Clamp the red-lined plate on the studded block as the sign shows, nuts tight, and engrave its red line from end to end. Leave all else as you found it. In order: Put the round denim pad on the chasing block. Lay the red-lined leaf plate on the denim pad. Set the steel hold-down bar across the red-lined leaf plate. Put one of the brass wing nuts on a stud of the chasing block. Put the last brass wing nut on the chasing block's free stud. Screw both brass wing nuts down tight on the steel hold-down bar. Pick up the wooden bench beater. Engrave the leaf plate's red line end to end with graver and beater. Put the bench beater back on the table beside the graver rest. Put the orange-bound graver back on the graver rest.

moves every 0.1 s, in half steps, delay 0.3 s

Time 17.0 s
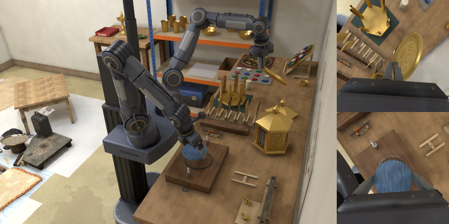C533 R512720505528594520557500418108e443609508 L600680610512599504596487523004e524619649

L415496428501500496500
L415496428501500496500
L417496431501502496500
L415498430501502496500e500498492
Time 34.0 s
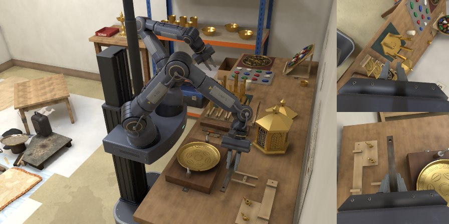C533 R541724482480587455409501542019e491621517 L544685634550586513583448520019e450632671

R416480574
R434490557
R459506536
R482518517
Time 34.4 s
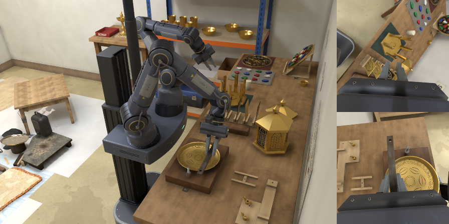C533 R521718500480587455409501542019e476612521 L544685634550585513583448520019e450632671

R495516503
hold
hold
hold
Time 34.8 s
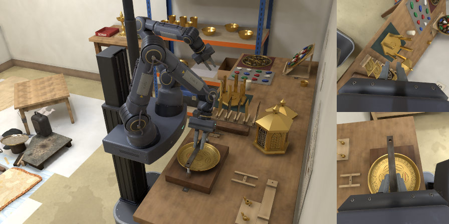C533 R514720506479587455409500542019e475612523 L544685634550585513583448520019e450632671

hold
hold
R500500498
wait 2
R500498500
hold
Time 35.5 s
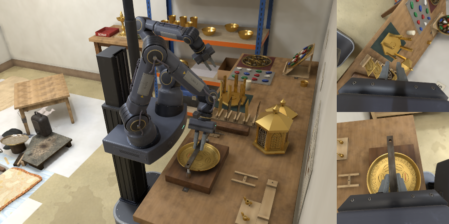C533 R514721506479587455409500542019e475612523 L544685634550585513583448520019e450632671

R498500500
R498506500
R498512500
R498522500
R498532500
R498532500e525510516
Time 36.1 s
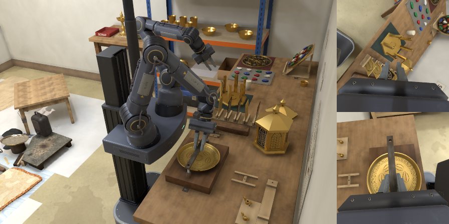C533 R514722506479587455409500542019e477612523 L544685634550585513583448520019e450632671

R500526502
R500514502
hold
R498500500
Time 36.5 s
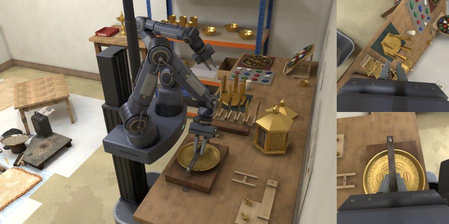C533 R514728506479587455409500542019e482614525 L544685634550585513583448520019e450632671

hold
R498500500500500498517
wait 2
R498500500502500500500
hold
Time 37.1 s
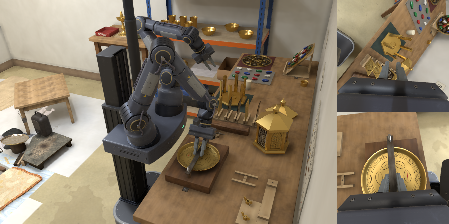C533 R514729506479587455409501542019e482614526 L544685634550585513583448520019e450632671

hold
R498496500
R500482498
R504464493500500498510
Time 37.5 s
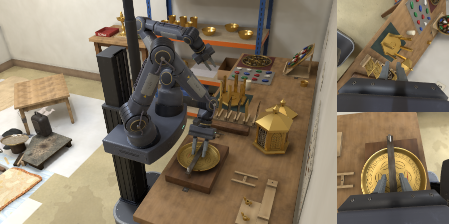C533 R514729506479587455409500542036e482614525 L544685634550585513583448520019e450632671

R521454470506506493500
R541454443511512488520
R560464419516518485500
R572474405518520483513
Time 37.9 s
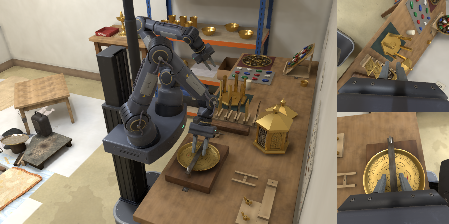C533 R515724505480587456409501542036e477612522 L544685634550585513583448520019e450632671

R569486408518520483500
R555494426515516487500
R540498447510512490500
R526500467506508493500
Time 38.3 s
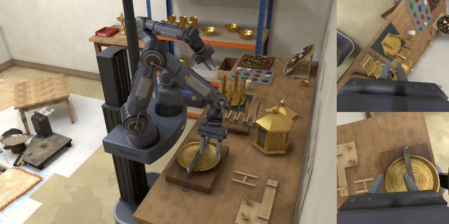C533 R528718488485594469416504554058e477614512 L544685634550585513583448520019e450632671

R520500476503506495500
R520500472505506495500
R534504454510510492500
R549512435515514489500
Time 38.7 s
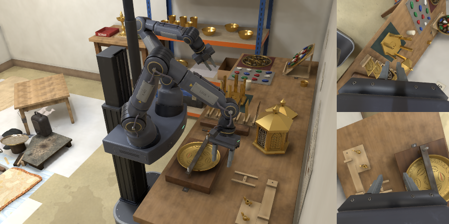C533 R536717478488597477421505561058e480617507 L544685634550585513583448520019e450632671

R563524415519520486500
R568538410519522486500
R562548419519520488500
R551554435515516489500
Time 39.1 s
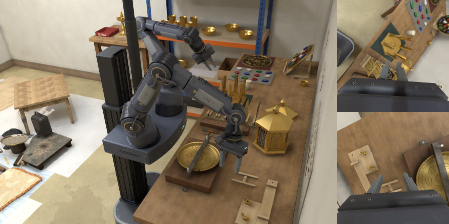C533 R545719467492599486427504568058e487625498 L544685634550585513583448520019e450632671

R528552463510510492500
R509542488
R500520500
R499506504
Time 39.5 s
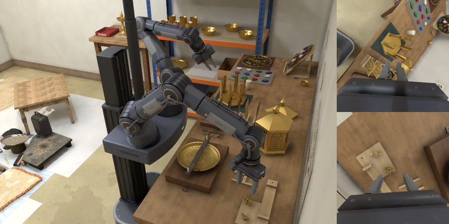C533 R557730451499600499437500578058e497640487 L544685634550585513583448520019e450632671

hold
hold
hold
hold
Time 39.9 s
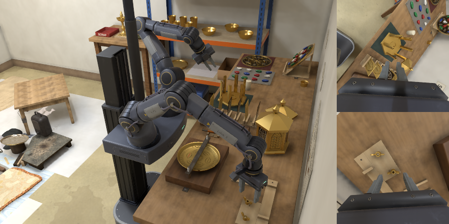C533 R558734451500600500438500578058e497641486 L544685634550585513583448520019e450632671

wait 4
R498498502
hold
hold
hold
R498510500
R496522501
R496530501
R496528499
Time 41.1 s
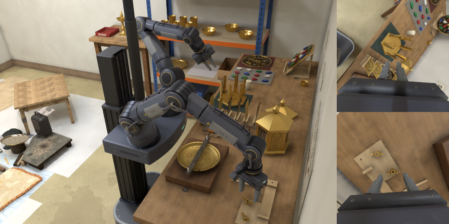C533 R558734451500600500438500578058e497641486 L544685634550585513583448520019e450632671

R496526499
R498520502
R498512502
hold
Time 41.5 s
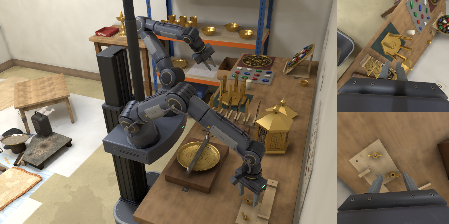C533 R557741451500600500438500578058e499644485 L544685634550585513583448520019e450632671

hold
R500496500500500500460
R500496500500500500460
R498498502500500500460
hold
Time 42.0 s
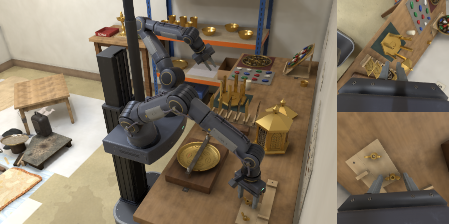C533 R557743451500600500438500578058e499644485 L544685634550585513583448520019e450632671

R498498502500500500460
R500498500500500500490
R500498500498500500490
R498498500498500500490
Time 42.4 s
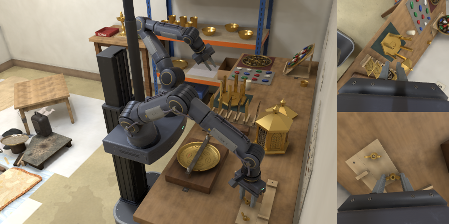C533 R557742451500600500438500578040e499644485 L544685634550585513583448520019e450632671

R498498502
hold
hold
hold
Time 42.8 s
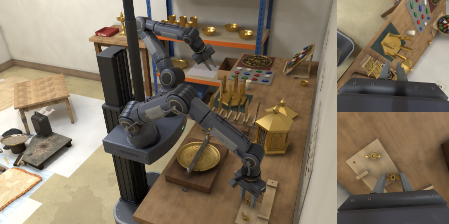C533 R557742451500600499438500578040e499644485 L544685634550585513583448520019e450632671

hold
R498482500
R497464505
R490446528500504500500e482460525
R479438559502508500500e473442539
R472434584500510500500
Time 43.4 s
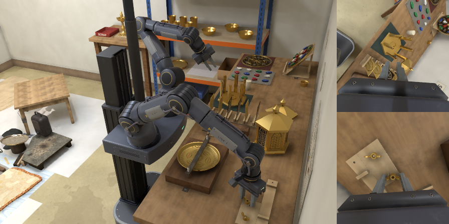C533 R557740451500600499438500578040e498642486 L544685634550585513583448520019e450632671

R464438599500512500500
R462446610500514500500
R459456614502514500500
R459466616502514502500
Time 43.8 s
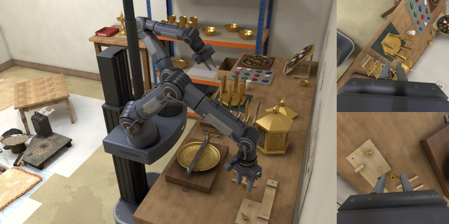C533 R553728464500600499442501582040e490628496 L544685634550585513583448520019e450632671

R460472618502512502500
R460478620500512500500
R458482618500514500500
R458484620502514500500
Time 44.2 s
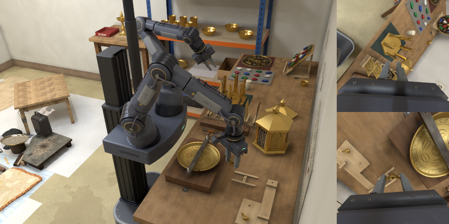C533 R545719488500600500451500587040e480617506 L544685634550585513583448520019e450632671

R459484616502512500500
R463486607502512500500
R468486593500512500500
R477490569
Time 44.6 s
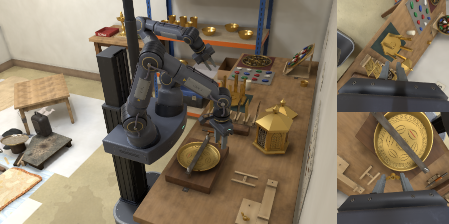C533 R536716513500600500460500591040e471612514 L544685634550585513583448520019e450632671

R484494546502504500500
R490500528502504500500
R493506515
R496518507e511500515
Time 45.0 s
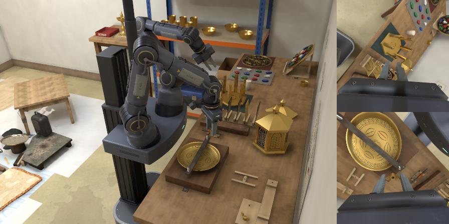C533 R530713531500600499466501594040e467610519 L544685634550585513583448520019e450632671

R498526502
R500520500
hold
hold
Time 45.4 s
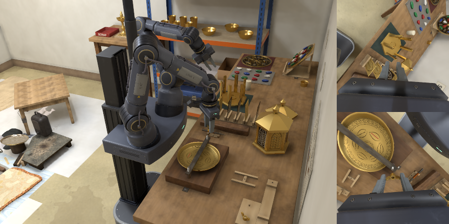C533 R529716534500600500467500594040e468610521 L544685634550585513583448520019e450632671

R498498500
hold
hold
hold
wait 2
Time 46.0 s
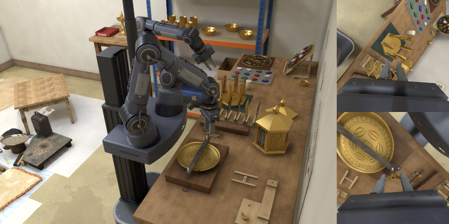C533 R529718534500600500467500594040e469610521 L544685634550585513583448520019e450632671

hold
hold
R498500498
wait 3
R491504496
R485508495
R487512495
R493516496
R497518497
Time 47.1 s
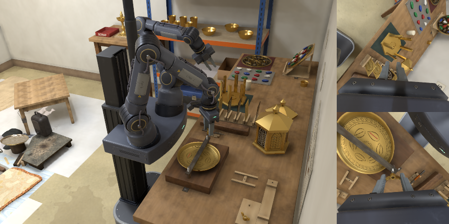C533 R527719533500600500467500594040e468610521 L544685634550585513583448520019e450632671

R498518498
R500520500
R500522500500508500500
R500514500500546500500
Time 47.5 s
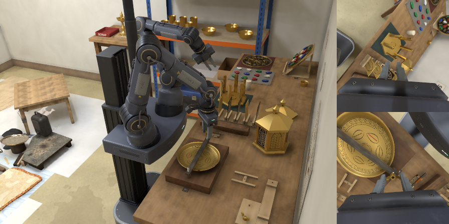C533 R526722533500600500467500594040e470610521 L544685634550585513583448520019e450632671

R500506498500582500500
R500504498498566500500
R500504498498526500500
hold
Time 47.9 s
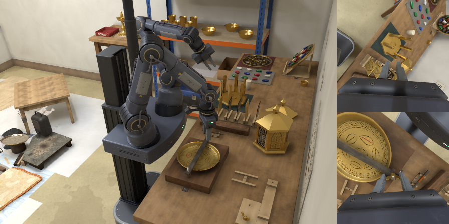C533 R526725533500600500497500600040e472610524 L544685634550585513583448520019e450632671

hold
R500504498500500500518 L496504483498494502500
R500502498 L493510464495488503505
R500488498 L489516438492480507500
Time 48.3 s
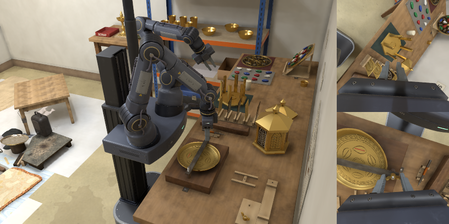C533 R526725533500600500508500600040e472610526 L544685634550585513583448520019e450632671

R502470492 L485522417490472510510
R507452469500496500500 L480528393487464512500
R513446441500488500500 L478532383485460513504
R519450412500482500500 L477534378483458513500
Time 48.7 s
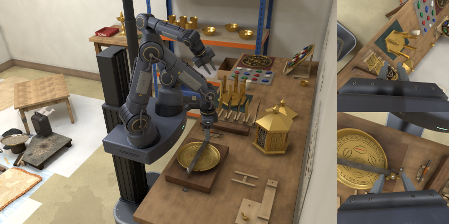C533 R527722532500600500508500600058e470610525 L542688622545588515581453534029e459624666

R526456391500478500500 L476534376483456515505
R527468383500478500500 L475534378483458515500
R528476381500478500500 L476534376483458513505
R528482381500478500500 L476532376483458513500
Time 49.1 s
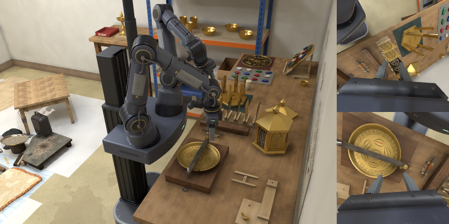C533 R531712515500600500497500600058e466610516 L537695598532593517570465562038e488612653

R529488377498476500500 L474532374483458515505e618518397
R527496377498476500500 L476532374483458513500
R527500377498476500500 L476534374483456513504
R529510377500476500500 L478534375483456513500
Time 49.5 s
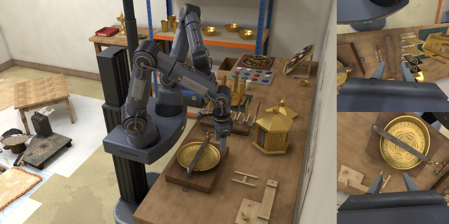C533 R538708490500600501480499598058e471613509 L533702572517598513551479584048e519613635

R530520382500476500500e557546455 L479532379483458513503
R527532383498476500500 L481532389485464511500
R526544387498476498500 L485532409488470510500
R525556395498476498500 L491534447490482506500
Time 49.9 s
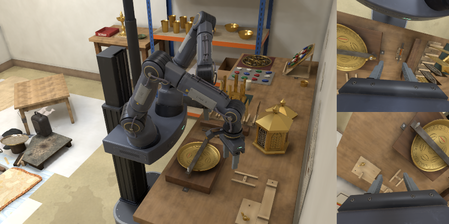C533 R544710464499600501464499593058e481621499 L528710546505600506524493597055e532619613

R523566401498478498500 L496532479
R520568418498480500500 L498520498496498499500
R515564440498484500500
R509554467
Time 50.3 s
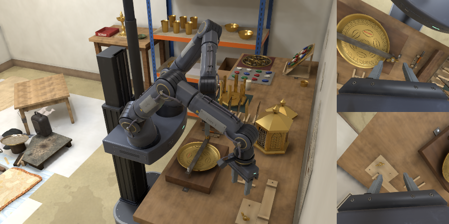C533 R550721441500600500448500586058e492636487 L526717532500600501509499600055e535624602

R504538491 L501498504500500500500
R502520502
hold
R499498504500500500500
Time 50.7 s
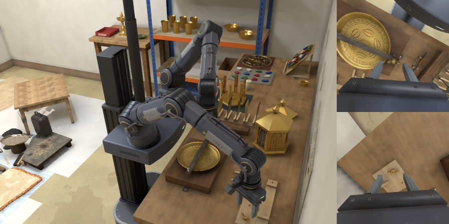C533 R552733432500600500442500582058e496646480 L526718532500600500509500600055e535623602

hold
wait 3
R498498502
hold
R497496503
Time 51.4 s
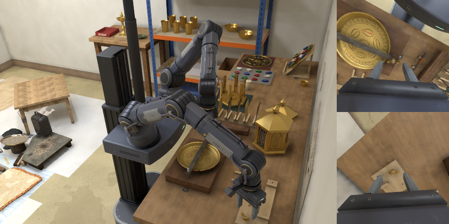C533 R552734432500600500442500582058e497647480 L527718532500600500509500600055e535623602

L499498504
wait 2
L500500502
R500500502
R500510502
R497520503
R497528503
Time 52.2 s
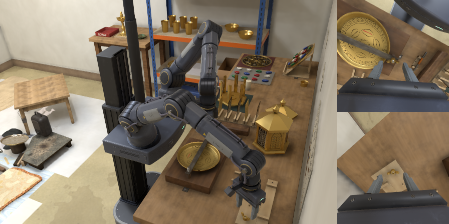C533 R552734433500600500442500582058e496646480 L527718533500600500509500600055e535623602

R498528502
R500526502
R500518502
R499510504
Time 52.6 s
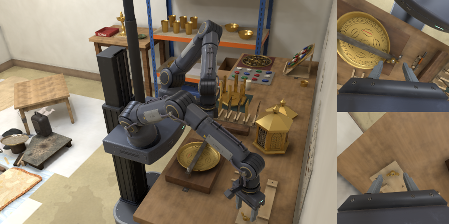C533 R552739433500600500442500582058e497649479 L527718533500600500509500600055e535623602

hold
hold
R500496502500500500460
R498498502500500500460
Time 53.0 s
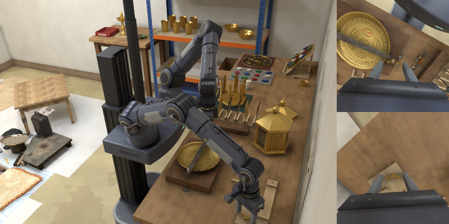C533 R552743433500600500442500582058e498650479 L527718533500600500509500600055e535623602

R498498502500500500460
hold
R500496502500500500460
R500498502500500500490
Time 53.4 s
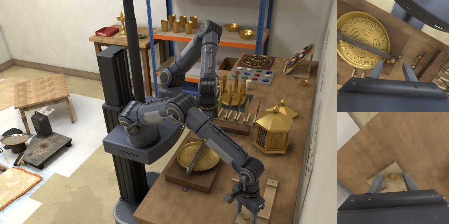C533 R552743433500600500442500582043e498650479 L527718533500600500509500600055e535623602

R500498502500500500490
R500498502500500500490
hold
hold
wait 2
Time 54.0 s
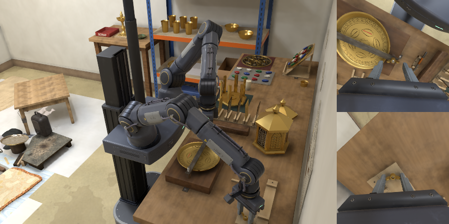C533 R552742433500600500442500582040e498650479 L527718533500600500509500600055e535623602

hold
R497480503
R494464507498502500500
R476452527498504500500
R452450551500508500500
R431450571500512500500
R421454583500514500500e440412552
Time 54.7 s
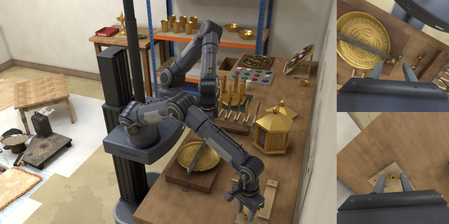C533 R551738433500600500443500582040e495645481 L527718533500600500509500600055e535623602

R417458589502514500500
R417456591502514500500
R415456588502514502500
R415456588500514502500
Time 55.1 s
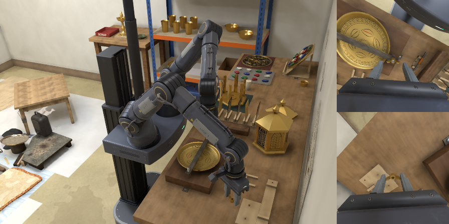C533 R537729448501600499450501587040e482626491 L527718533500600500509500600055e535624602

R415456588500514502500
R418458587502514502500
R431470575502512500500
R441482563500510500500
